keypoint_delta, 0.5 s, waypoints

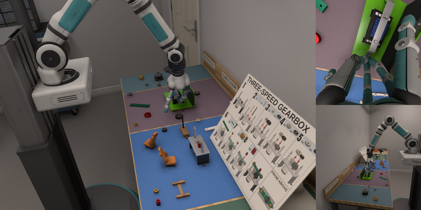R 37 646 1110, 1 98 18, 92 6 -39, 0, tips 0 -9 147, 104 -34 137, 6 6 146, -7 3 146, -100 -32 139. Base. Camera 709, -6 52 85, 99 11 0

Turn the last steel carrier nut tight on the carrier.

R499497504487503487511498512t500495500i509498492m502505500r500507500l488496491 B500500500
